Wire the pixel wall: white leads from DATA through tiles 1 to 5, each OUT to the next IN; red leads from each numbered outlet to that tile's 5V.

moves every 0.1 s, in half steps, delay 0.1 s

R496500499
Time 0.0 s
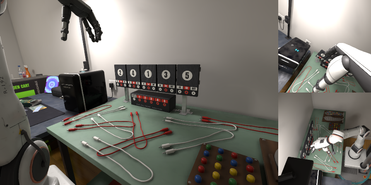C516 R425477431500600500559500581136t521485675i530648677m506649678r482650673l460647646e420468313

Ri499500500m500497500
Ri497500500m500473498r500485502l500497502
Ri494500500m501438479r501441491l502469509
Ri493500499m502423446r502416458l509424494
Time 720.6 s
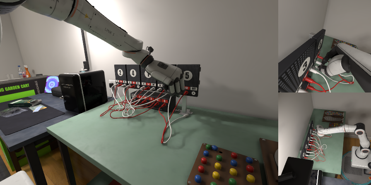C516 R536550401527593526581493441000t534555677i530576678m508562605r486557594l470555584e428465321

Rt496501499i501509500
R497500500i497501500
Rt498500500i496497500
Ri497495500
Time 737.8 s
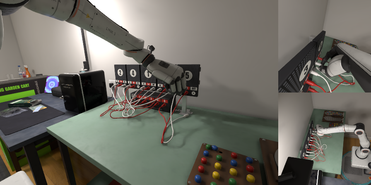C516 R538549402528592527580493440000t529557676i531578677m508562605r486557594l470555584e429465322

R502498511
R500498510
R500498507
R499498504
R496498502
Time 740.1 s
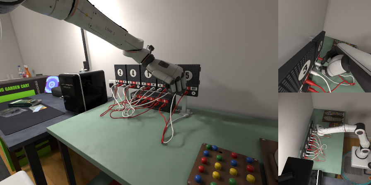C516 R538548402528592528581493441000t528553678i530584678m508562605r486557594l470555584e429465321

R492486494
R488478486502500501500
R485476480505500503500
R486476478509500504500
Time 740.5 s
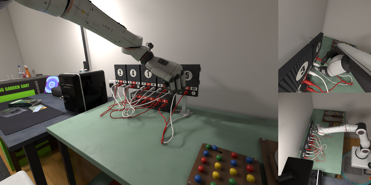C516 R537546400528592528581494441000t528553678i530583678m508562605r486557594l470555584e427464319

R487484481509500504500
R491494489505500503500
R495498497
hold
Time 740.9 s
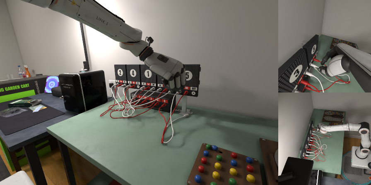C516 R534542396525591534581500441000t528553678i530583678m508562605r486557594l470555584e424461314

R497500500500500500500
R496500499
R491494491
R486486482500498500500
R481474472499492494500
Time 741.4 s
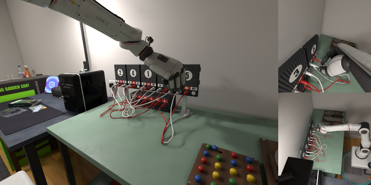C516 R534541396525591534581500441000t528553678i530583678m508562605r486557594l470555584e423461313

R479470460498484486500
R481474454498472479500
R485480452497460473500
R486488451497456470500
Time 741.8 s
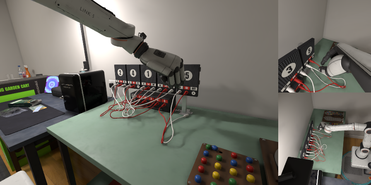C516 R531536388529589536587492452000t528553678i530583678m508562605r486557594l470555584e415458302

R483494451497454470500
R482498450497454473500
R482502450496456478500
R482508450494456484500
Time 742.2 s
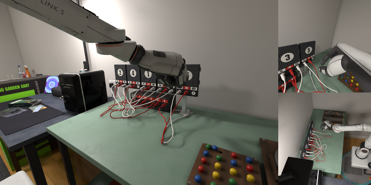C516 R529533379532584543594474480000t528553678i530582678m508562605r486557594l470555584e401458287

R485512452493458490500
R487512456491460496500
R489512460490462497500
R489520460486462502500
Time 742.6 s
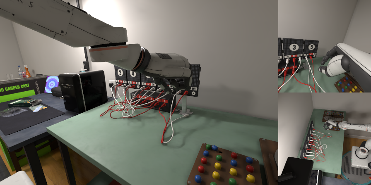C516 R525534368524583550592464517000t528553678i530582678m508562605r486557594l470555584e391459284

R491520461483458507500
R492526460478454514500
R494528461477452518500
R494530464476452520500
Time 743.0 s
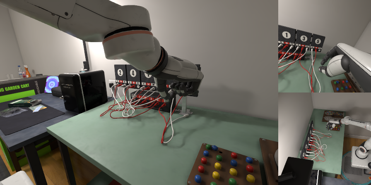C516 R521539358505590543583472549000t528553678i530582678m508562605r486557594l470555584e396458290

R494532467474454519500
R495538472476460517500
R498546479481468516500
R499554487487480511500
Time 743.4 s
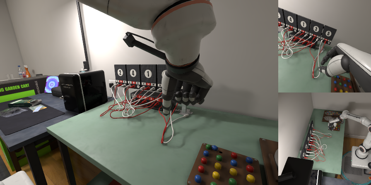C516 R519546349481595524564493577000t528553678i530582678m508562605r486557594l470555584e413457293

R500560497495492504500
R499550502
R499536502
R499518502
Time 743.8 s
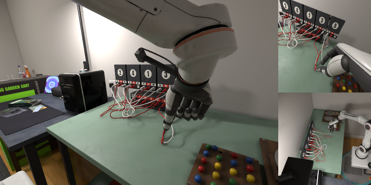C516 R518558347474595517556501583000t528553678i530582678m508562605r486557594l470555584e423459294

hold
hold
hold
hold
R497500500500498500500
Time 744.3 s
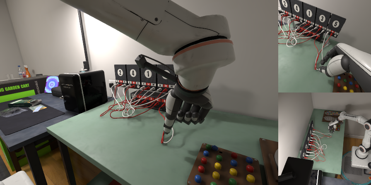C516 R518560347475595517557500582000t528553678i530582678m508562605r486557594l470555584e423459295

R498500503
R498502503
hold
hold
hold
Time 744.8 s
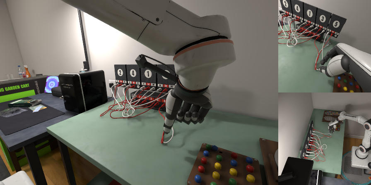C516 R518560347475595517556500583000t528553678i530582678m508562605r486557594l470555584e424459295

Rt503522492i500507500
Rt504521492
hold
Rt502505497
hold
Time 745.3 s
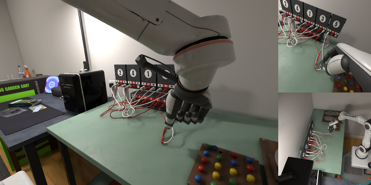C516 R518560347475595517556500583000t531572671i530590678m508562605r486557594l470555584e424459295

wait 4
R497508505
R496516509498502499500
R495524514498502496500
R493528517498500496500
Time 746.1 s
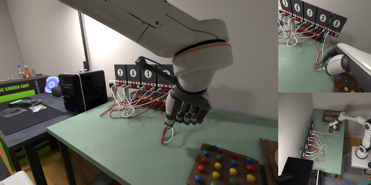C516 R518562348475595517556501583000t532573670i530590679m508562605r486557594l470555584e424459295

R494532515498500496500
R496532512498500496500
R497530505
R497528500
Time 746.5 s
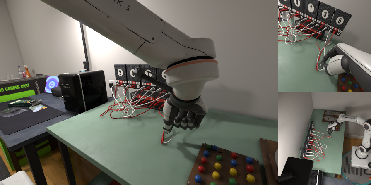C516 R518568351477596515556500583000t532573670i530590679m508562605r486557594l470555584e425459296

R498526496
R497524493
R493516485
R490508480
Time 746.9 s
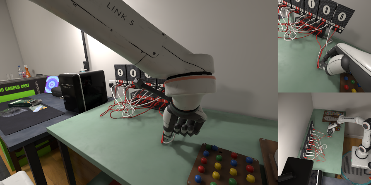C516 R518573351477596515556500583000t532573670i530590679m508562605r486557594l470555584e428460296

R487504476
R489502475
R487502473
R487502473
